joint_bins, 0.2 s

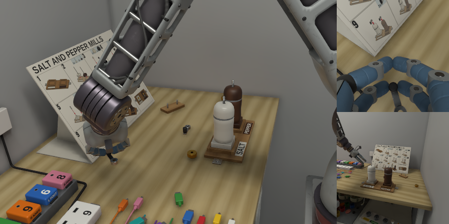R joints -18 28 117 -69 44 -142, 852 6 948, 40 -56 -73, -81 -58 0, 0, tips 19 -6 146, 18 7 146, -18 13 147, -18 -12 147. Torso joints 381. Base. Camera 435 616 1376, 34 -83 -44, -93 -36 -6

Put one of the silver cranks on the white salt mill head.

131 124 120 163 159 133 0 128 128 128 128 128 128 128 128 128 128 128 128 128 128 128 128
